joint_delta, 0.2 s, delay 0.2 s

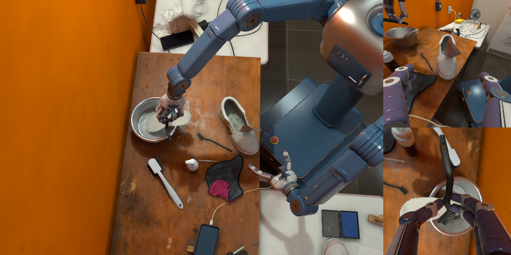R joints 118 17 69 1 -28 17, 718 -351 171, 36 4 -93, 77 -57 27, 12, tips 0 -15 144, 12 14 146, -12 14 146. L joints 109 1 78 -118 73 120, 541 33 167, -23 -85 -47, -97 26 0, 125, tips 0 71 146, 12 -71 147, -12 -70 147. Torso joints 747. Camera 992 173 1576, -21 -29 -93, -76 65 -3

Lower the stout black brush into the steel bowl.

R477538481500550629488t500508497i500493498m500494498 L500500500500500500499t500500500i500500500m500500500
